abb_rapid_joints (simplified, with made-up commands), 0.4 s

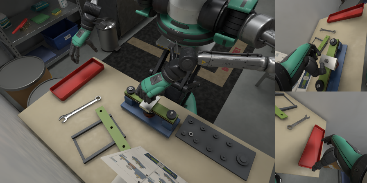R joints 87 102 -80 139 -118 64 -124, 404 -342 955, 0 2 -100, 98 -19 -1, 96, tips 15 -12 123, 21 106 124, 4 106 125, -13 107 122, -28 104 102. L joints 118 57 -105 125 85 -52 27, 447 79 991, -1 1 -100, -71 71 1, 16, tips 17 -25 106, 17 -69 107, 6 -44 74, -10 -40 66, -21 -39 59. Torso joints 234. Base. Camera 772 282 1542, -46 -38 -80, -60 80 -3
T_ROB_R: MoveAbsJ [87.3,101.7,-80.3,138.7,-118.1,64.2,-124.4], v10, fine, tool0;
T_ROB_R: g_MoveTo 96.0;
T_ROB_R: Set_thumb [15.0,-12.0,123.1];
T_ROB_R: Set_index [21.1,105.6,124.2];
T_ROB_R: Set_middle [4.0,106.3,125.3];
T_ROB_R: Set_ring [-12.5,106.7,121.6];
T_ROB_R: Set_little [-28.1,104.4,102.2];
T_ROB_L: MoveAbsJ [118.2,56.8,-105.2,124.6,84.5,-52.0,27.0], v10, fine, tool0;
T_ROB_L: g_MoveTo 16.4;
T_ROB_L: Set_thumb [16.7,-25.0,106.4];
T_ROB_L: Set_index [17.3,-68.9,107.4];
T_ROB_L: Set_middle [6.0,-43.8,74.0];
T_ROB_L: Set_ring [-9.7,-40.2,65.7];
T_ROB_L: Set_little [-21.1,-38.7,59.4];
Set_torso [233.9];
Set_base [0.0,0.0,0.0];

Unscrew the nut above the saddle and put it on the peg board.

T_ROB_R: MoveAbsJ [87.3,101.7,-80.3,138.6,-118.0,64.1,-124.5], v10, fine, tool0;
T_ROB_L: MoveAbsJ [116.9,56.5,-105.7,124.6,83.0,-50.6,27.2], v30, fine, tool0;
T_ROB_L: Set_middle [6.0,-43.8,74.2];
T_ROB_L: Set_ring [-9.7,-40.4,65.3];
T_ROB_L: Set_little [-20.9,-38.9,58.7];
Set_base [0.2,0.0,0.0];
